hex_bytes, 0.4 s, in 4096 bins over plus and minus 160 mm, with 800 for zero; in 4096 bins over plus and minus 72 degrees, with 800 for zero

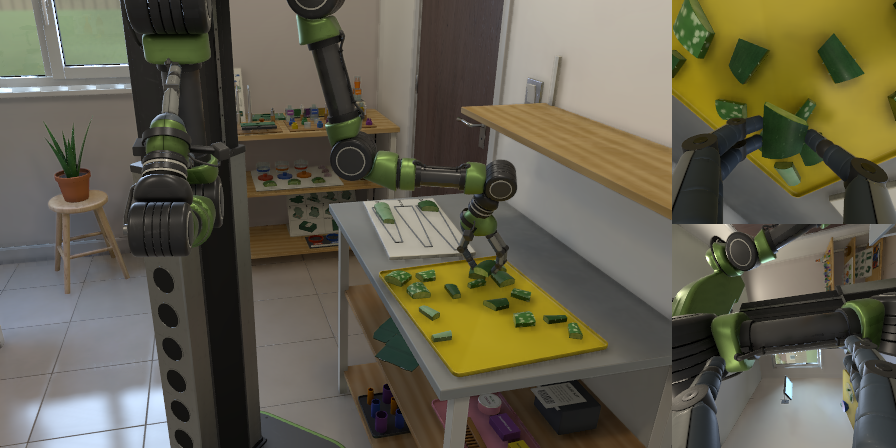R -249 207 916, -10 -14 98, -6 99 14, 126, tips 0 -75 146, 12 74 147, -12 74 147. L 373 665 1302, 22 97 -6, -78 21 59, 42, tips 0 30 145, 12 -29 146, -12 -29 146. Base. Camera 1530, 0 39 92, 100 0 0

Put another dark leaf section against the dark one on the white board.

8018008048008008000008008008008008008008008008004CD9D77AF85076E438C8C800800800800800800800800800800800800
